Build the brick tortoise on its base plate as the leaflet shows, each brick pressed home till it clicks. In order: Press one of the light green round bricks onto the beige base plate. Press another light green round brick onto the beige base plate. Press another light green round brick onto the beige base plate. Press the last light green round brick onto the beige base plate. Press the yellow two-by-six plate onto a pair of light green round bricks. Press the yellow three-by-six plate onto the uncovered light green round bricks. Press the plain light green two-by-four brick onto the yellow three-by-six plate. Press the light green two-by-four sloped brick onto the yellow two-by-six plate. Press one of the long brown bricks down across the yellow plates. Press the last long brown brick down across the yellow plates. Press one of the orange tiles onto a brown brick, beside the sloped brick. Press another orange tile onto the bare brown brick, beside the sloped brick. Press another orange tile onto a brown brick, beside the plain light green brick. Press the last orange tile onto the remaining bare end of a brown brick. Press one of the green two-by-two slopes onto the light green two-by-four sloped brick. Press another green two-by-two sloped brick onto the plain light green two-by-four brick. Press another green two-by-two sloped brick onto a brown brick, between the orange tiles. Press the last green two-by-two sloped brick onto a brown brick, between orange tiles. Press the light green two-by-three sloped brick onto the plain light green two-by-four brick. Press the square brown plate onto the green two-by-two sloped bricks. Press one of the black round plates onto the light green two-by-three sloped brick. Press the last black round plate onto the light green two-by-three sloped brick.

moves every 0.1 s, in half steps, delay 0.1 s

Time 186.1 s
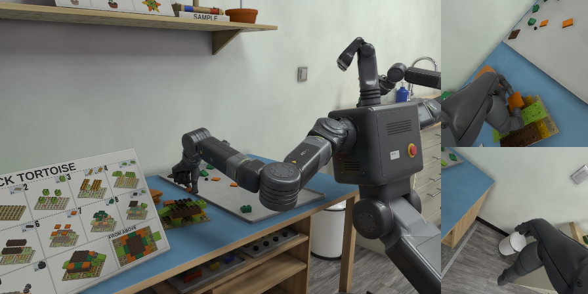C513 R672558672500600500442500581096t515488623i521606624m504606625r487607622l472604602e751526611 L476603541500600501543500410016t517475607i517433607m506455562r490457556l478458551e539572466

L458510419e511510495
L467518440
L480524466
L491524486
hold
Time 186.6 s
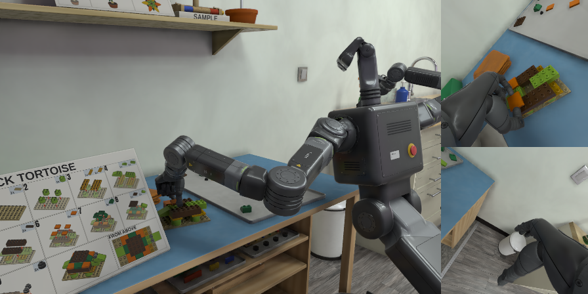C513 R672558672500600500442500581096t515488623i521606624m504606625r487607622l472604602e751526611 L466606522500600500543500410016t517475607i517433607m506455562r490457556l478458551e541574465

hold
hold
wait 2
L501498504
L502498508
hold
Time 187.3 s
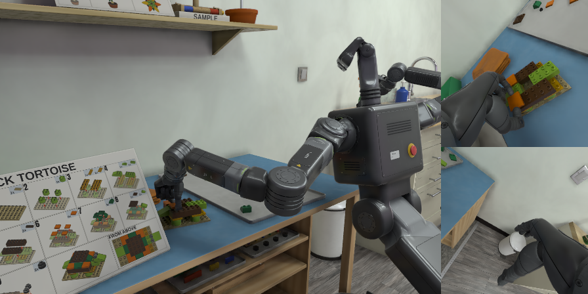C513 R672558672500600500442500581096t515488623i521606624m504606625r487607622l472604602e751526611 L466608522500600500543500410016t517475607i517433607m506455562r490457556l478458551e541574465

hold
hold
L500504502
L500510502
L500510502
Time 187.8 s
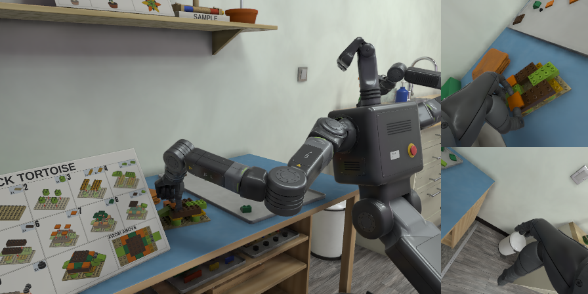C513 R672558672500600500442500581096t515488623i521606624m504606625r487607622l472604602e751526611 L466609522500600500543500410016t517475607i517433607m506455562r490457556l478458551e541574465

L500508502
L500504502
L500504502
L500504502
hold
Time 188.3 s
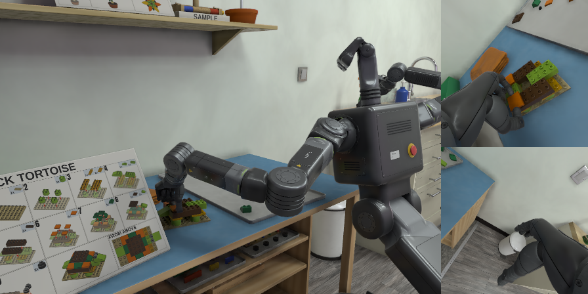C513 R672558672500600500442500581096t515488623i521606624m504606625r487607622l472604602e751526611 L466611522500600500543500410016t517475607i517433607m506455562r490457556l478458551e542574465

hold
hold
hold
L500502502
hold
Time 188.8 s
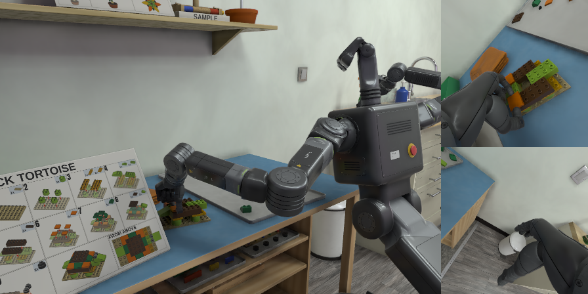C513 R672558672500600500442500581096t515488623i521606624m504606625r487607622l472604602e751526611 L466611522500600500543500410016t517475607i517433607m506455562r490457556l478458551e542574465

hold
Lt500489496i502511496
L500500500t500496499i501504499
L500496500t500501500i500499500
L499492502t500502500
L499486502t500503500i500498500
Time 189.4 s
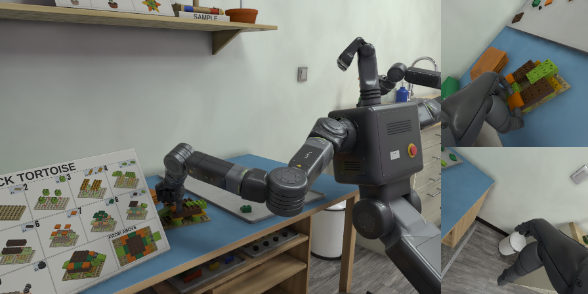C513 R672558672500600500442500581096t515488623i521606624m504606625r487607622l472604602e751526611 L467611522500600500543500410016t517475607i517433608m506455562r490457556l478458551e542574465

L499484502t500497499i500502499m500502512r500503510l501503509
L502486501t500493498i500505498m500502510r500503509l501503507
L503490503i501506498m500501506r500502506l501501505
Lt500497500i500503501m500499504r500500503l500500503
L500500502t500499501i500503502r500500502
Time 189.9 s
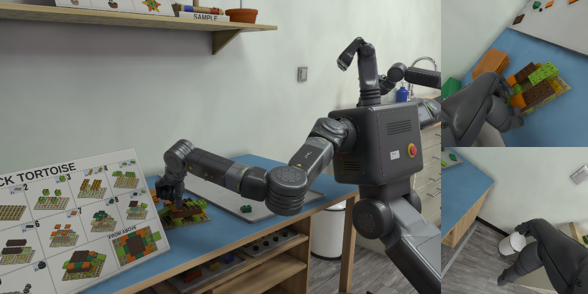C513 R672558672500600500442500581096t515488623i521606624m504606625r487607622l472604602e751526611 L467608522500600500543500410010t517471605i518436606m506457572r490460564l479461558e542573465

L500502502i500503502
L500504502t500498500i500504500
L500504502t500496500
L500504502t500496500
L500508502t501496498i501505498m500500499r500500499l501500499
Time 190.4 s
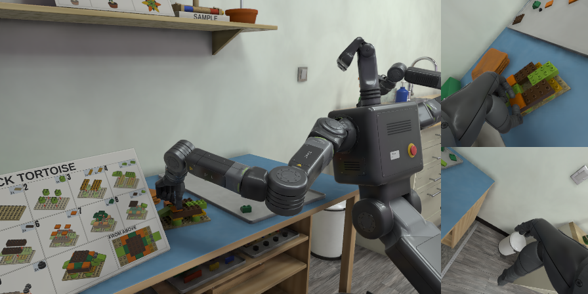C513 R672558672500600500442500581096t515488623i521606624m504606625r487607622l472604602e751526611 L467609522500600500543500410005t517468606i518440608m507456575r490460566l478461560e542573465

L500512502t501500500i500501500m499500500r500500501l501500500
L500514502t500499499i500502499m500500499r499500500l500500499
L500516502t501494498i501505498m500500497r500500498l500500498
L500522500t501490496i501508496r500500497
L500524500t501493498i501506498m500500497l501499497
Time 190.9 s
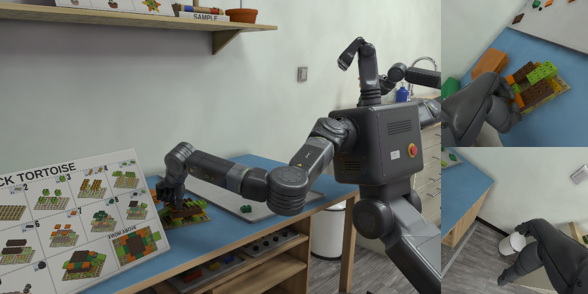C513 R672558672500600500442500581096t515488623i521606624m504606625r487607622l472604602e751526611 L467611523500600500543501410000t518463603i519445605m506456572r490460565l479461558e542573465

L500520498t500498501i500501501m500500497r500500497
Lt500501502i499498503m500500497r500500497l501499498
Lt500502503i499496504m500500497l500500498
Lt500503503m500500497r500500497l500500498
Lt500504503i499495504r500499498l500500498
